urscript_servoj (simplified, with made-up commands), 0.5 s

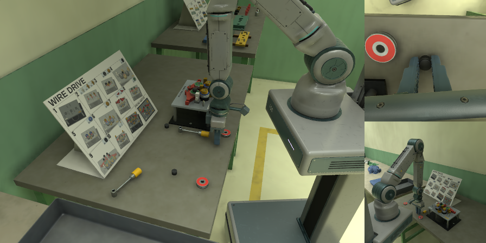R joints 11 44 1 140 10 -4 -6, 357 -53 17, -1 0 -100, 23 97 -1, 17. Torso joints 594. Base. Camera 512 746 677, -3 -81 -58, -100 4 -1
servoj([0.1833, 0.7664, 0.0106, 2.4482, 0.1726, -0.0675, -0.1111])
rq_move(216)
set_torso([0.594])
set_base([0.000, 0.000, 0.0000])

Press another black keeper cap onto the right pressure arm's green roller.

servoj([0.1785, 0.6865, 0.0004, 2.4714, 0.1710, -0.0108, -0.1118])
rq_move(255)
set_base([0.000, 0.000, -0.0003])
